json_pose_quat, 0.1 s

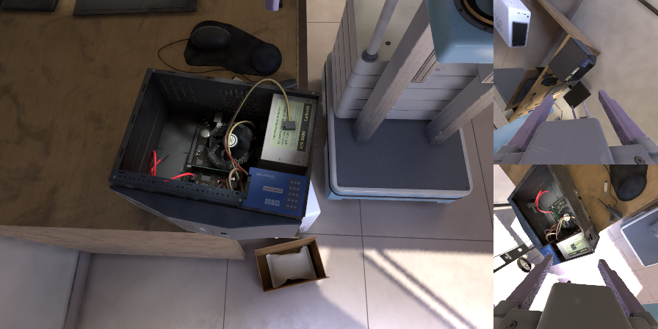R 322 -510 354, 39 -8 -92, -66 66 -35, 80. L 631 -72 332, -25 -88 -40, 70 -45 56, 80. Camera 721 -540 728, -34 -6 -94, -5 100 -5
{"right": {"position": [0.322, -0.510, 0.354], "rotation": [0.168, -0.393, 0.896, -0.119], "gripper": 0.080}, "left": {"position": [0.631, -0.072, 0.332], "rotation": [0.456, 0.794, 0.263, -0.306], "gripper": 0.080}}

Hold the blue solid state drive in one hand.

{"right": {"position": [0.337, -0.514, 0.333], "rotation": [0.140, -0.547, 0.814, -0.136]}, "left": {"position": [0.643, -0.120, 0.301], "rotation": [0.439, 0.865, 0.107, -0.220]}}
